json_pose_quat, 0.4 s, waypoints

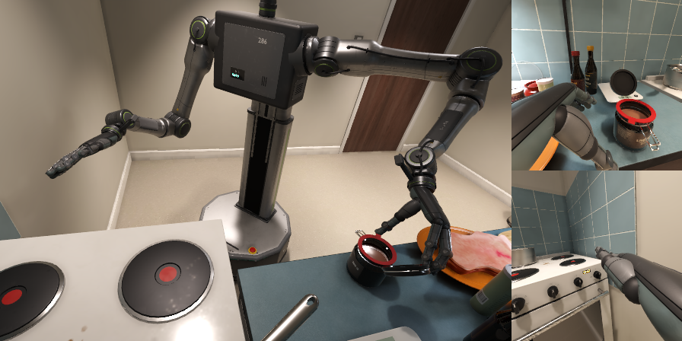R 697 -153 917, 38 68 -63, 91 -15 39, 34, tips 66 123 88, 31 168 119, 5 183 121, -21 169 121, -47 144 104. L 468 676 966, 58 -24 -78, -62 -75 -24, 114, tips 18 13 147, 25 -124 148, 5 -125 149, -15 -125 145, -33 -123 122. Camera 1036 530 1431, -74 -36 -56, -51 85 12
{"right": {"position": [0.697, -0.153, 0.917], "rotation": [0.115, -0.635, -0.640, -0.416], "gripper": 0.034, "thumb": [0.066, 0.123, 0.088], "index": [0.031, 0.168, 0.119], "middle": [0.005, 0.183, 0.121], "ring": [-0.021, 0.169, 0.121], "little": [-0.047, 0.144, 0.104]}, "left": {"position": [0.468, 0.676, 0.966], "rotation": [0.002, 0.872, -0.356, 0.335], "gripper": 0.114, "thumb": [0.018, 0.013, 0.147], "index": [0.025, -0.124, 0.148], "middle": [0.005, -0.125, 0.149], "ring": [-0.015, -0.125, 0.145], "little": [-0.033, -0.123, 0.122]}}

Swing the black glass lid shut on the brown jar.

{"right": {"position": [0.704, -0.123, 0.918], "rotation": [0.097, -0.592, -0.690, -0.405], "thumb": [0.066, 0.124, 0.088], "index": [0.032, 0.172, 0.114], "middle": [0.005, 0.182, 0.121], "ring": [-0.021, 0.172, 0.116], "little": [-0.047, 0.144, 0.103]}, "left": {"position": [0.502, 0.647, 0.947], "rotation": [0.046, 0.864, -0.368, 0.340], "gripper": 0.102, "thumb": [0.018, 0.004, 0.148], "index": [0.025, -0.115, 0.149], "middle": [0.005, -0.116, 0.149], "ring": [-0.015, -0.117, 0.145], "little": [-0.033, -0.116, 0.126]}}
